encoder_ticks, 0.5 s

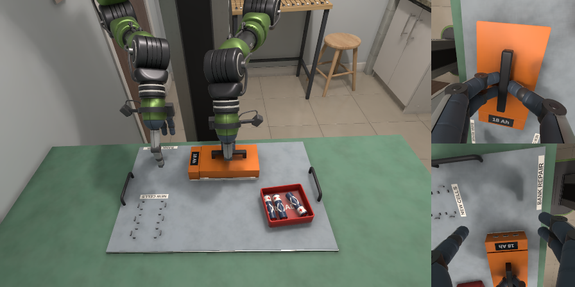R joints -29 -8 107 -21 -64 -147, 440 -60 102, 0 0 -100, -100 1 0, 101, tips 0 -60 145, 12 58 147, -12 58 147. L joints -19 -6 102 -11 -66 -159, 441 111 73, -15 0 -99, 99 0 -15, 7, tips 0 13 144, 12 -11 146, -12 -11 146. Torso joints 765. Base. Camera 923 120 574, -71 -6 -70, -3 100 -6
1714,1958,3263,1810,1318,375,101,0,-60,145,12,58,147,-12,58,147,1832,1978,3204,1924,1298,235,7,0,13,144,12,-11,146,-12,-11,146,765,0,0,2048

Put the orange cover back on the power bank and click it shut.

1715,1961,3260,1811,1318,373,102,0,-60,145,12,59,147,-12,59,147,1833,1982,3177,1924,1320,239,0,0,-16,126,12,15,132,-12,15,132,765,0,0,2048
